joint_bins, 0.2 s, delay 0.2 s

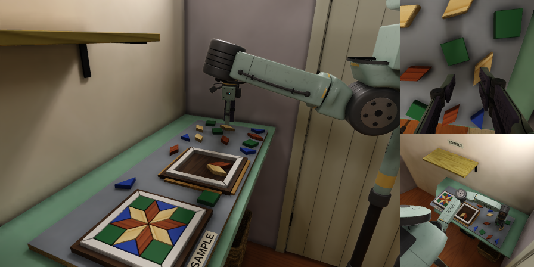R joints -9 105 96 94 75 84 -92, 654 -328 827, -1 1 -100, 16 -99 -1, 40. Torso joints 597. Base. Camera 371 670 1164, 36 -86 -37, -92 -39 2

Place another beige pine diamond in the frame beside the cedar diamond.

131 127 129 124 128 128 130 86 128 128 128 128
